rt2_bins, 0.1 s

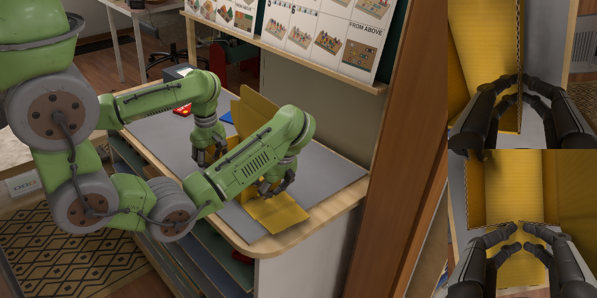R 544 -151 51, 10 35 -93, 99 -10 7, 8, tips 18 -15 145, 18 9 143, -18 9 143, -18 -9 143. L 483 20 45, 7 -1 -100, -99 10 -7, 0, tips 19 4 145, 18 -8 146, -18 -8 146, -18 4 145. Base. Camera -8 -737 718, 48 68 -56, 81 -59 -2

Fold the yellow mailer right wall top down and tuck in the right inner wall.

0 132 135 128 129 122 128 210 128 128 128 128 130 129 128 128 128 128 128 128 128 128 128 128 128 128 255 128 128 128 128 128 128 128 128 128 128 128 128 128 128 128
